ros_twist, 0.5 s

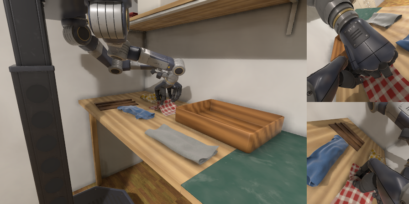R 454 20 816, 0 1 -100, -5 100 1, 1, tips 15 34 125, 21 50 125, 4 49 125, -13 47 122, -27 49 109. L 547 15 817, 0 -1 -100, -5 100 -1, 0, tips 15 -36 126, 21 -51 126, 3 -50 127, -13 -47 122, -28 -49 109. Base. Camera -116 -705 1070, 56 78 -27, 81 -58 1

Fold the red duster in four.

right_twist: {linear: {x: -0.001, y: -0.005, z: 0.054}, angular: {x: -0.01, y: 0.00, z: 0.00}}
right_gripper: {position: 0.000}
right_thumb: {thumb_x: 0.000, thumb_y: 0.000, thumb_z: 0.000}
right_index: {index_x: 0.000, index_y: 0.000, index_z: 0.000}
right_middle: {middle_x: 0.000, middle_y: 0.000, middle_z: 0.000}
right_ring: {ring_x: 0.000, ring_y: 0.000, ring_z: 0.000}
right_little: {little_x: 0.000, little_y: 0.000, little_z: 0.000}
left_twist: {linear: {x: -0.001, y: -0.003, z: 0.054}, angular: {x: 0.00, y: 0.00, z: 0.00}}
left_gripper: {position: 0.000}
left_thumb: {thumb_x: 0.000, thumb_y: 0.000, thumb_z: 0.000}
left_index: {index_x: 0.000, index_y: 0.000, index_z: 0.000}
left_middle: {middle_x: 0.000, middle_y: 0.000, middle_z: 0.000}
left_ring: {ring_x: 0.000, ring_y: 0.000, ring_z: 0.000}
left_little: {little_x: 0.000, little_y: 0.000, little_z: 0.000}
cmd_vel: {linear: {x: 0.000, y: 0.000}, angular: {z: 0.000}}
